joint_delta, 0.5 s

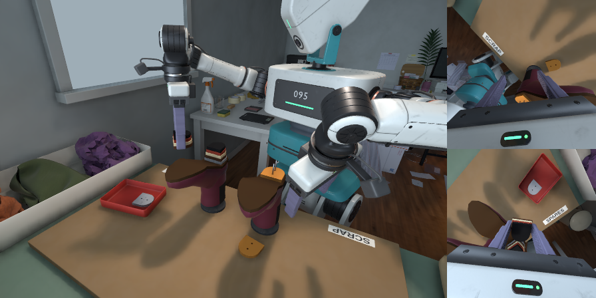R joints 112 31 -93 86 -72 100 -98, 489 -152 258, 1 0 -100, -45 -89 0, 54. L joints 107 51 -99 99 -51 95 -48, 371 191 204, -37 -28 -89, 92 -18 -33, 88. Torso joints 273. Base. Camera 790 378 522, -60 -68 -43, -76 65 3

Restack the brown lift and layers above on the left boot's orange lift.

R541371568555576511490485 L250422537252604416053500 B500500500
